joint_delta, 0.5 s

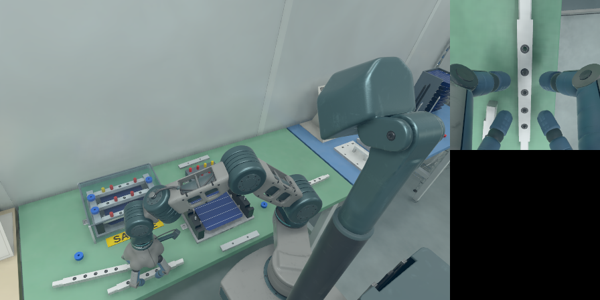R joints 37 -113 44 77 0 59 -55, 305 357 46, 0 -1 -100, -66 75 0, 53, tips 0 -36 157, 36 0 157, 0 36 157, -36 0 157. Torso joints 549. Base. Camera -150 453 921, 62 -45 -64, -52 -85 10

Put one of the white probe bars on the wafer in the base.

R504500527511496456500489t500504500i494500500m500494499r507500499 B500500500
